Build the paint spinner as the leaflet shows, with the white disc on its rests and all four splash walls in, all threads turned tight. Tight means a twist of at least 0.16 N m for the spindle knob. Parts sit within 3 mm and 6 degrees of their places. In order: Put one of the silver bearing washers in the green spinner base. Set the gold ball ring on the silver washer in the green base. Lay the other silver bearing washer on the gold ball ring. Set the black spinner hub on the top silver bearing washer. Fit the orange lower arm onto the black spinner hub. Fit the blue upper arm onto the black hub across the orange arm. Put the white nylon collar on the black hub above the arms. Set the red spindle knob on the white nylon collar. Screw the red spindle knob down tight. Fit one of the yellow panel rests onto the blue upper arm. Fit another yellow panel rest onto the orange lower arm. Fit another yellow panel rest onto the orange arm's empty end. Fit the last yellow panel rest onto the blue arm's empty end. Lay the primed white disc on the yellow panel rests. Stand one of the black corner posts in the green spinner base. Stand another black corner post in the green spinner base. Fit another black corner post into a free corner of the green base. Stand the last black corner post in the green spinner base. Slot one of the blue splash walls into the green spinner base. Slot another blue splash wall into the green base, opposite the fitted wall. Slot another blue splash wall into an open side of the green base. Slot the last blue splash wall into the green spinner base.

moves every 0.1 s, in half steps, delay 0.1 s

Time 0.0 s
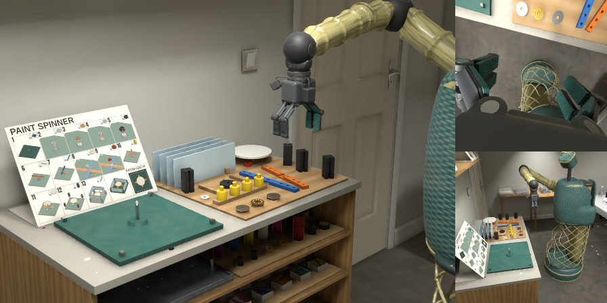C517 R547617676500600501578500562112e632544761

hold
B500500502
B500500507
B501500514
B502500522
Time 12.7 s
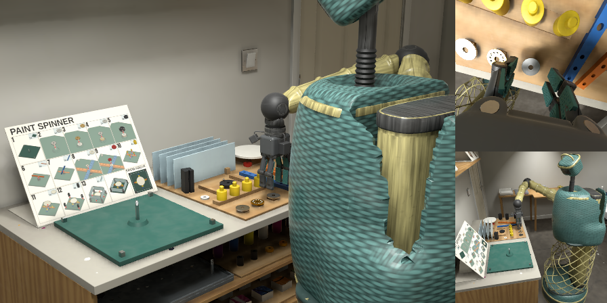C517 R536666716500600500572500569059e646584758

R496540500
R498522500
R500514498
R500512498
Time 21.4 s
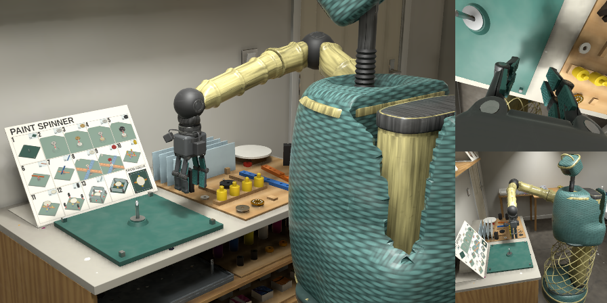C517 R476655684499600501571500570054e573572751

R623516549
R621518548e630518528
R617520548
R602524542
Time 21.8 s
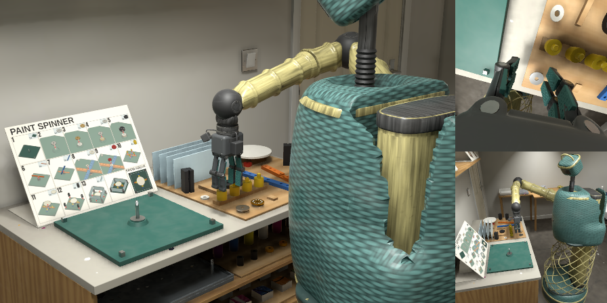C517 R502659694499600501571500570054e601574758

R583526534
R555526521500500496500
R534524512
R513516504500500498500
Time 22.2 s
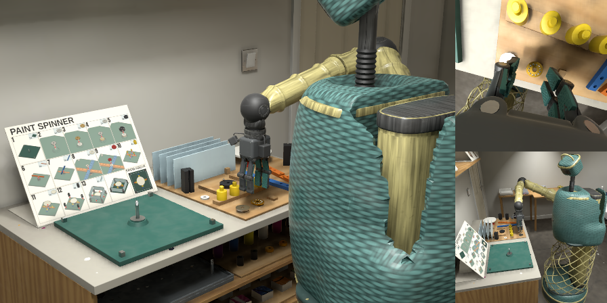C517 R520664702499600500571500570054e622578760

R504506501
hold
hold
R498500498
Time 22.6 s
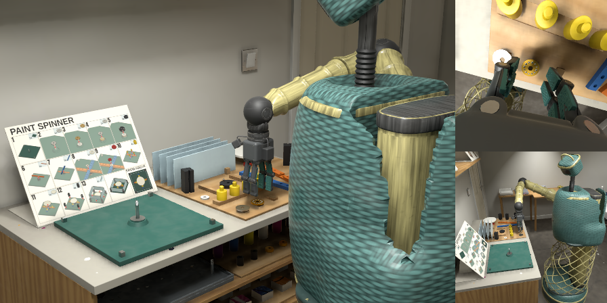C517 R522666703500600500571500570054e624579760

hold
hold
hold
R500522498
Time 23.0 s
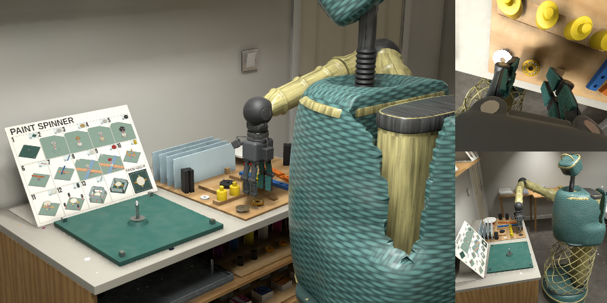C517 R522666703500600500571500570054e623579760

R498542498e491528507
R498538498
R498522498
R500514498
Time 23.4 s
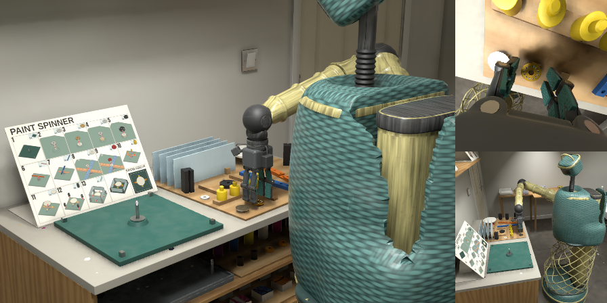C517 R522672703500600500571500570054e622583761

R500512498
hold
R500502500
R500500500500500500478
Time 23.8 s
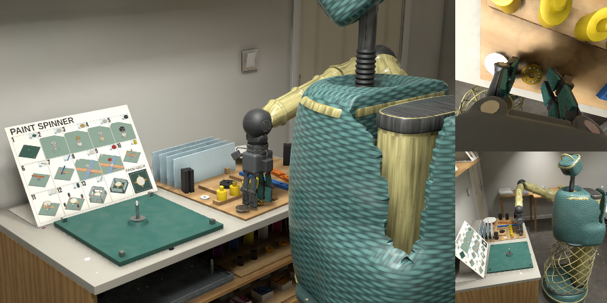C517 R522675702500600500571500570054e621584762

hold
hold
hold
hold
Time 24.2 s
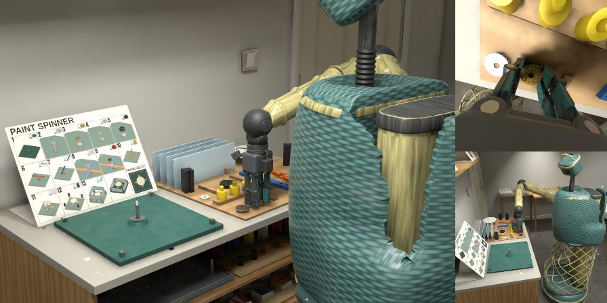C517 R522675702500600500571500570036e621584762

hold
R500498498500500500494
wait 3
R500488500
R498476498
R485468494
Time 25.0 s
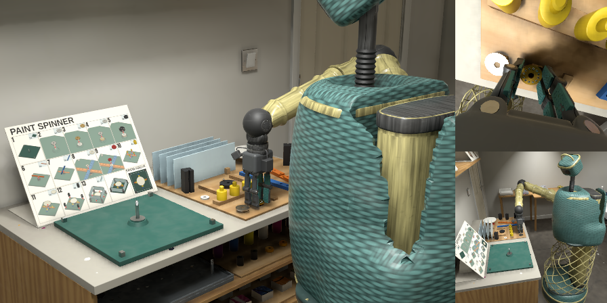C517 R522674702500600500571500570036e621583761

R466466488
R439466479
R416466472e408482493
R397470464e390486489
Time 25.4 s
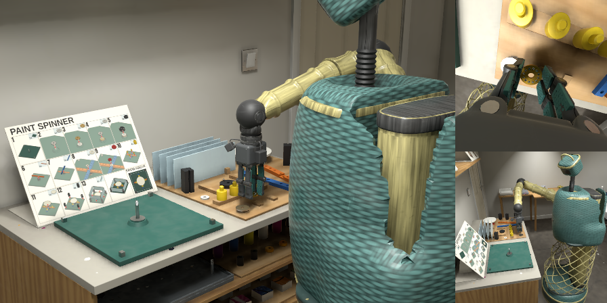C517 R515667700500600500571500570036e614578760

R386472462e379486481
R380474460
R378474459
R378474457
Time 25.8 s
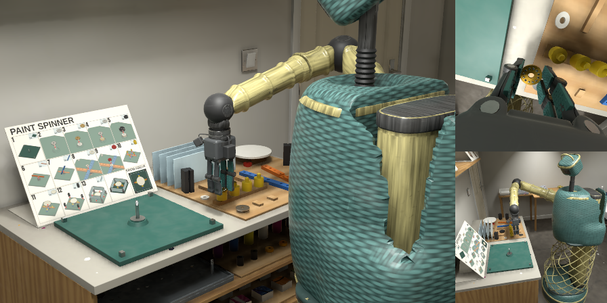C517 R491661692501600500571499570036e588575757

R380474456
R380476458e392500455
R380476458
R380480460
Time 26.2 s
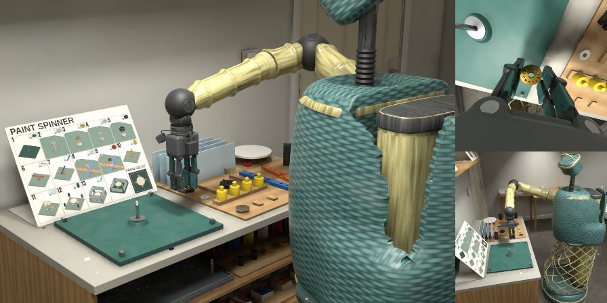C517 R465655683501600500571499570036e563573747

R382482460
R397490464
R416498472
R443508483
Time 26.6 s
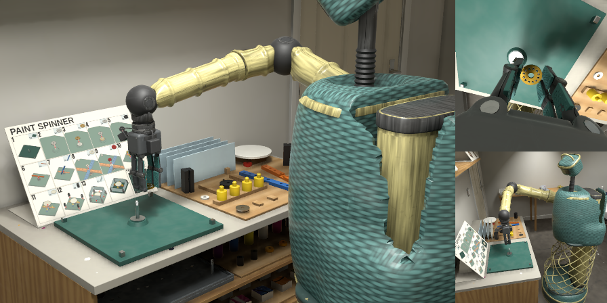C517 R441651674501600500571499570036e542574735

R467514490
R485510496
hold
hold
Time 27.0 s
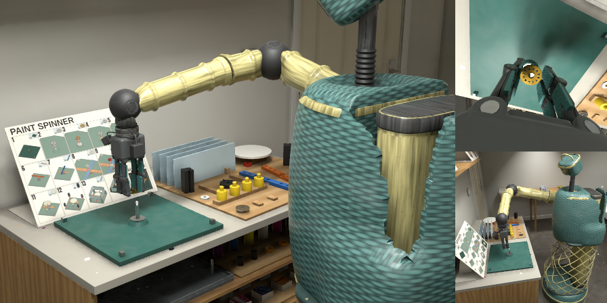C517 R432653671500600500571500570036e535576730

hold
hold
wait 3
R500500502
hold
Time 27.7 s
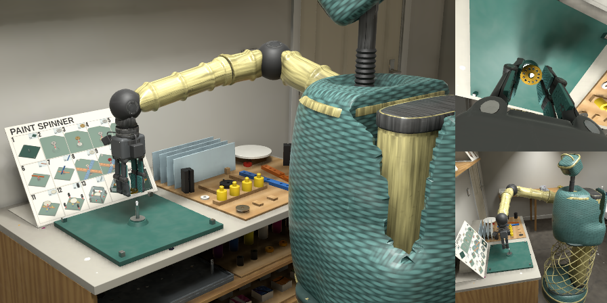C517 R432653671500600500571500570036e535576730

hold
R500500498
hold
hold
R512504486
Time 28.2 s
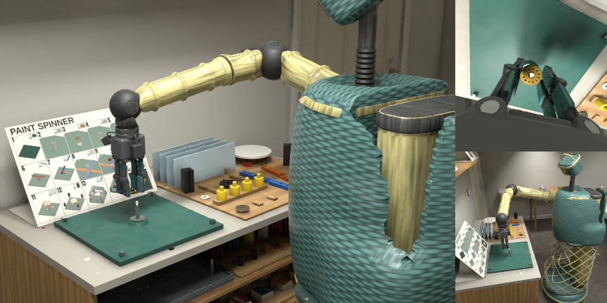C517 R432653671500600500571500570036e535576730

R523508475
R521512475502500500500
R514516484
R507520491
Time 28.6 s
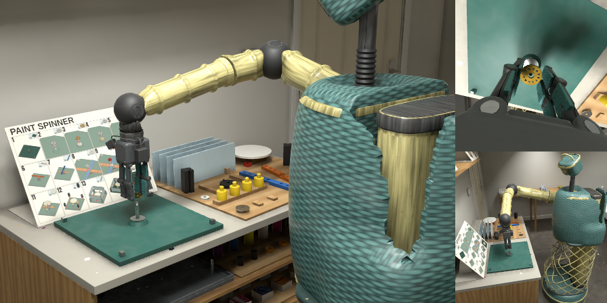C517 R436656667500600501571499570036e536576730

R501520496
R500520498
R500520500
R500516500
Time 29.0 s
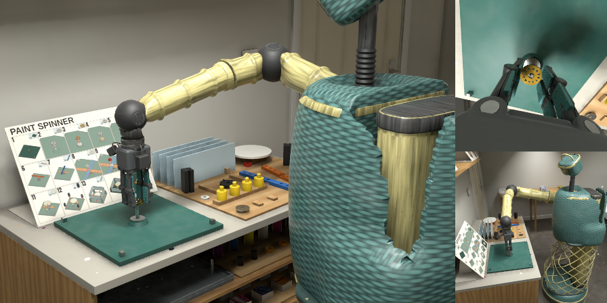C517 R436660667500600501571499570036e535578730

R500512500
hold
hold
R500502500
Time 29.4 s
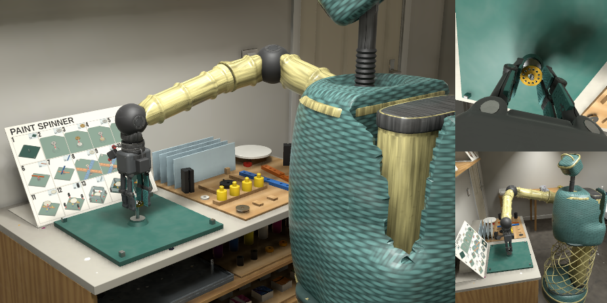C517 R436662667500600501571499570036e535579731

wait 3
R502502500
R502502502
hold
hold
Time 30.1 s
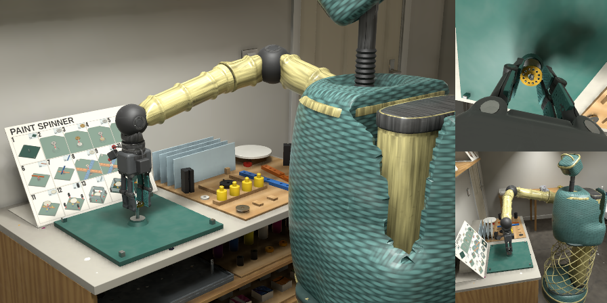C517 R436663667500600501571499570036e535579731

hold
hold
R500512498
R500526498
R500534500
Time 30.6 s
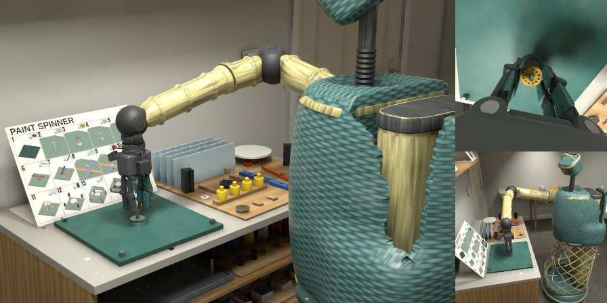C517 R436664667500600501571499570036e535579731

R500532500
R500524498
R500516498
R500508500
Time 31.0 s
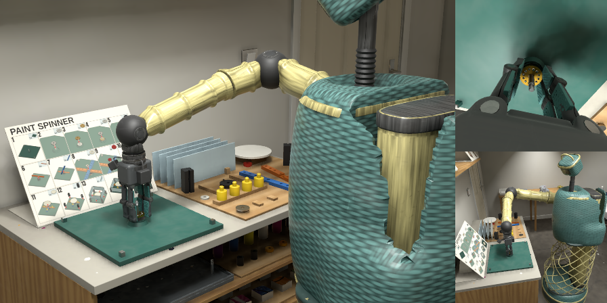C517 R436670667500600501571499570036e534583731

hold
hold
R500502500500500500524
hold
hold
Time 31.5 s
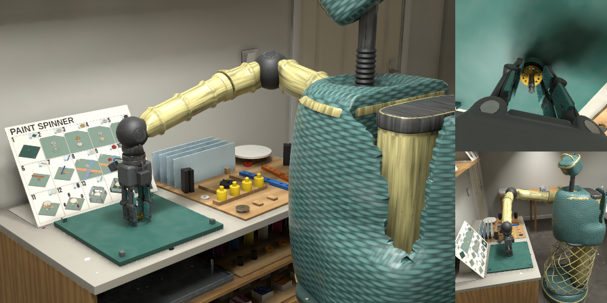C517 R436671667500600501571499570036e533583731

hold
hold
hold
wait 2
R500476500
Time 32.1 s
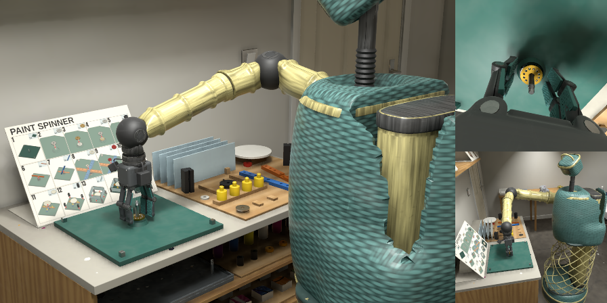C517 R436671667500600501571499570060e533584731

R500452500
R500430500
R506426501
R538440511
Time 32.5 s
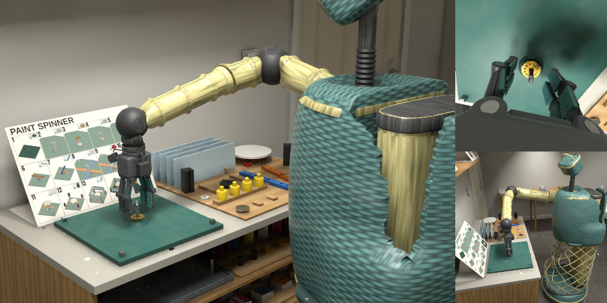C517 R436662667500600501571499570060e535579731

R576466525
R605488535
R620502540
R626512541
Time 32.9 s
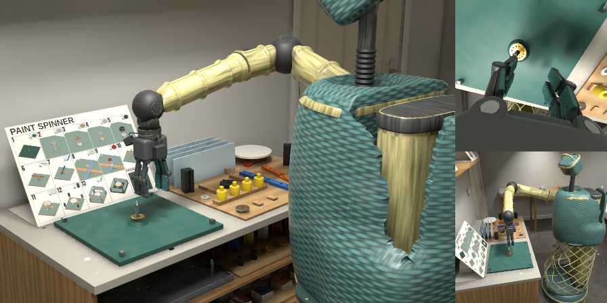C517 R450654672500600501571499570060e548572738

R626514541
R626516541e613506553
R626518541498500498500e617514548
R624522541e620514542
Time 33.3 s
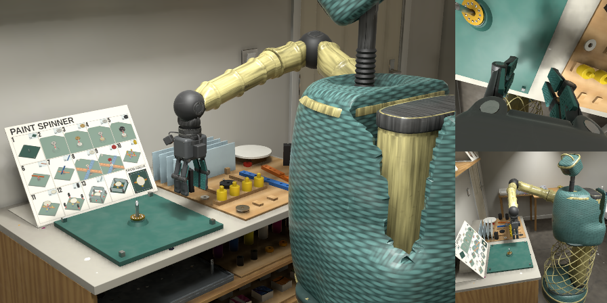C517 R477656680499600501571500570060e571571750

R620522540e619512534
R605524533e604514526
R586528526e585516520
R559530517e556518513
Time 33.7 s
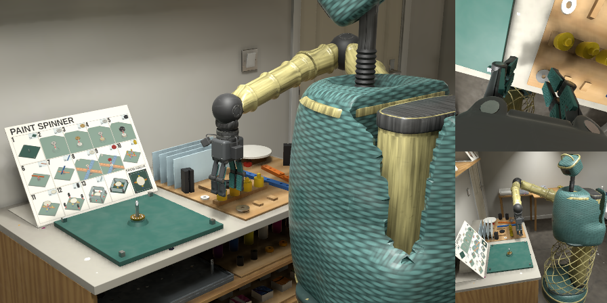C517 R502661689499600500571501570060e596574758

R533526510
R513514504
hold
hold
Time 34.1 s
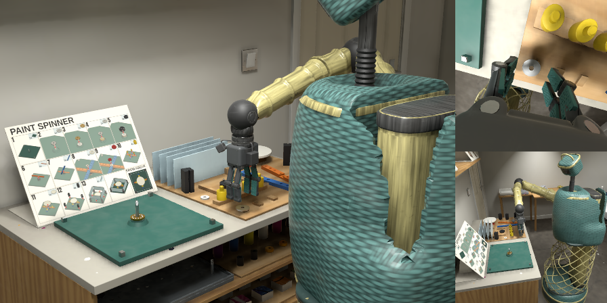C517 R510666691500600500571500570060e605577760

hold
hold
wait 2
R498524498
R498546500
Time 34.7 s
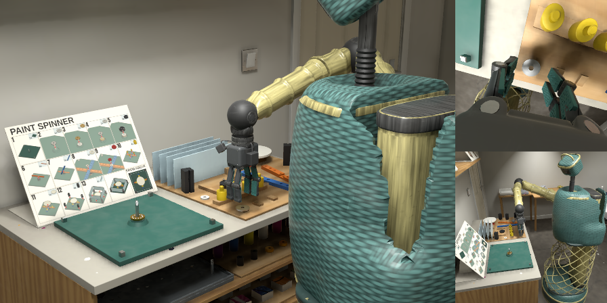C517 R510666691500600500571500570060e605577760

R500542500
R500522500
R500514498
R500512500
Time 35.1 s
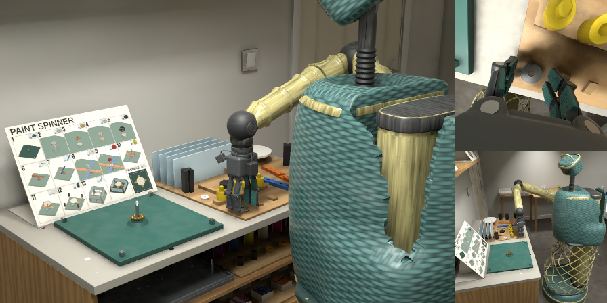C517 R510674691500600500571500570060e602581760

R500508500
hold
hold
R500500500500500500473
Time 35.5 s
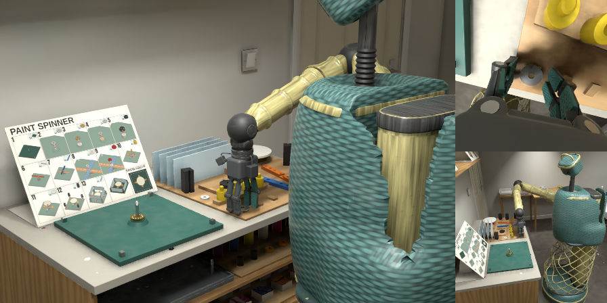C517 R510675691500600500571500570060e602582761

hold
hold
hold
hold
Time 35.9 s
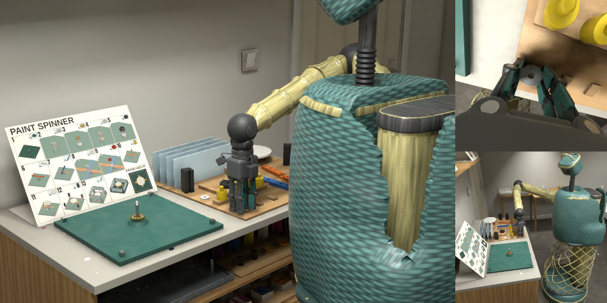C517 R510675692500600500571500570037e602582761

hold
R500498498500500500494
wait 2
R498500500
hold
R500498500
R500488500
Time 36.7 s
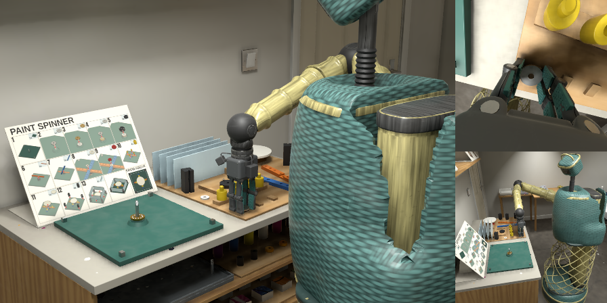C517 R510675692500600500571500570037e602582761

R498476498
R485468496
R469466492
R440464483e444488489
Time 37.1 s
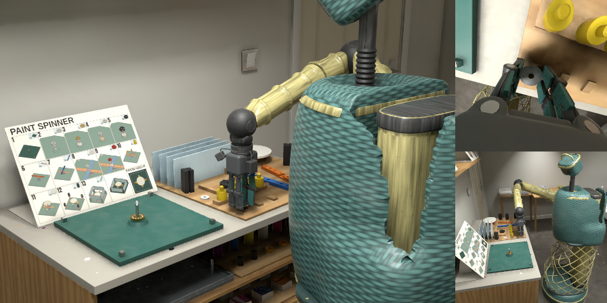C517 R509671691500600500571500570037e602579760

R414464476
R394466475
R383466470
R379468468
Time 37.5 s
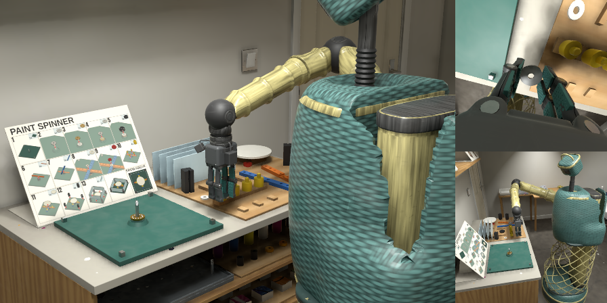C517 R492663687501600500571500570037e586576756

R377470469e396496460
R377472469
R377472467
R377474467
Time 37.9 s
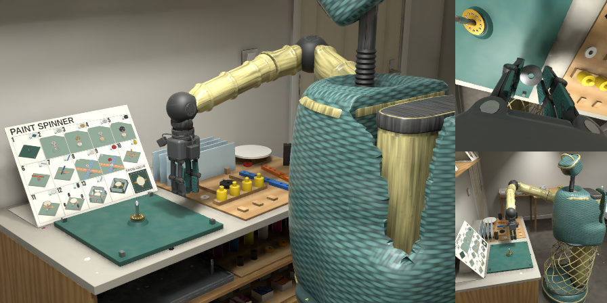C517 R466657680501600500571499570037e563574747

R379478468
R394486473
R413494478
R440506487
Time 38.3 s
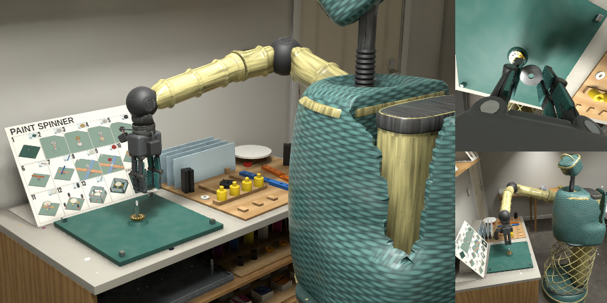C517 R441652673501600500571499570037e542574735

R465512492
R486510498
hold
hold
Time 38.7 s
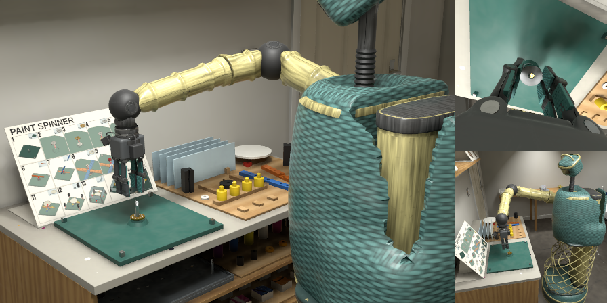C517 R432654671500600500571500570037e535576730

hold
hold
R500500500
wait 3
R502500500
hold
R500500500
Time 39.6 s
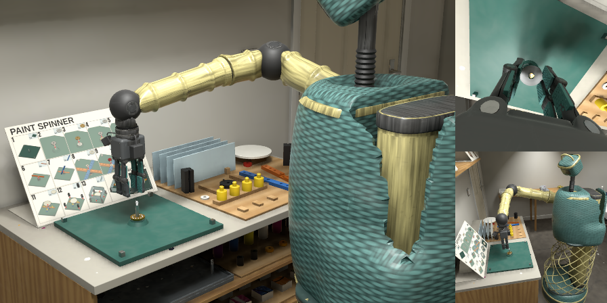C517 R432654671500600500571500570037e535576730

hold
hold
R510502487
R521508477
R523512477
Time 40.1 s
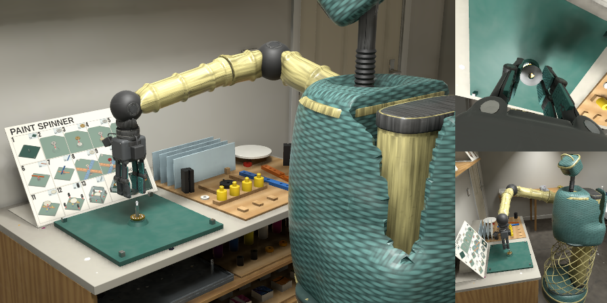C517 R433654670500600500571500570037e535576730

R516514484
R507518493500500500500
R502520498
R500518498
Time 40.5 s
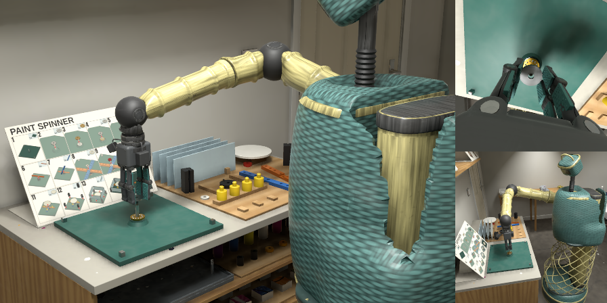C517 R436658667500600501571500570037e536577731

R500518498
R500516500
R500512500
hold
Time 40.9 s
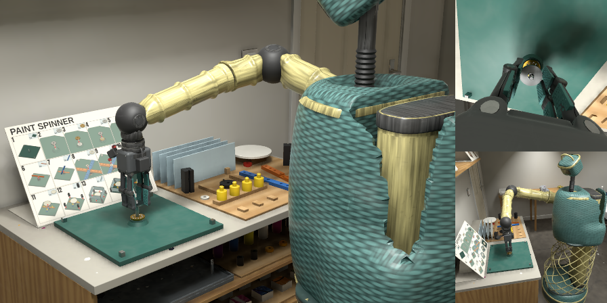C517 R436662667500600500571500570037e535579731

R500502500
hold
hold
R500526500
R500546500
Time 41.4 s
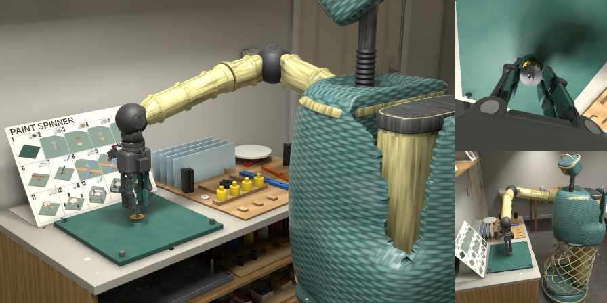C517 R436662667500600500571500570037e535579731

R500546500
R498524500
hold
hold
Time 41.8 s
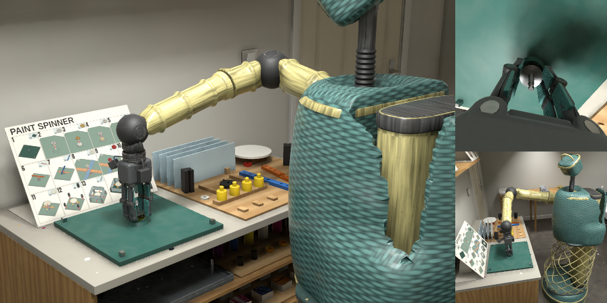C517 R436670667500600500571500570036e534583731

hold
R498500500500500500523
hold
hold
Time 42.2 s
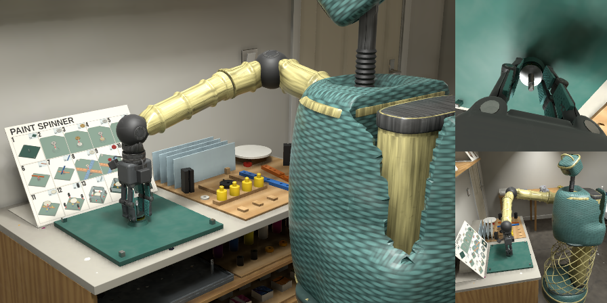C517 R436670667500600500571500570049e534583731

hold
hold
hold
R500478500
R500456500
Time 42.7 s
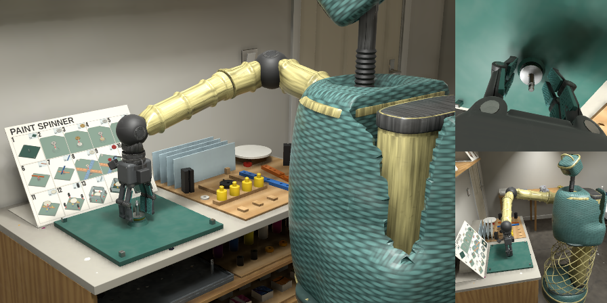C517 R436670667500600500571500570060e534583731

R500438500
R504434503500500500514
R522444528
R545464555
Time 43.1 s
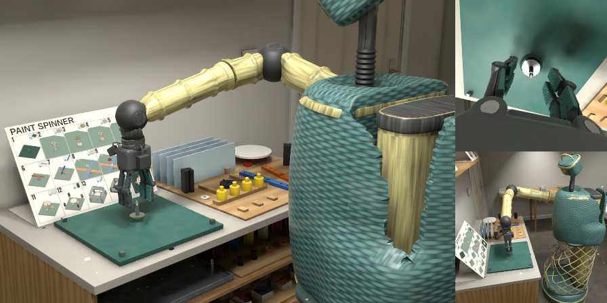C517 R436658667500600501571500570064e536577731

R564486581
R576500593
R578508597
R578512597
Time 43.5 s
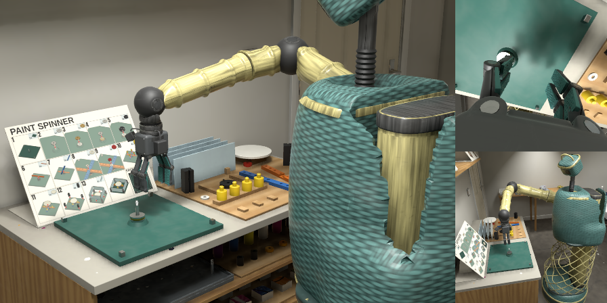C517 R449654683499600501571500570074e552574742

R580514597
R580516597e602514546
R581514599e604518542
R578514597e603518536
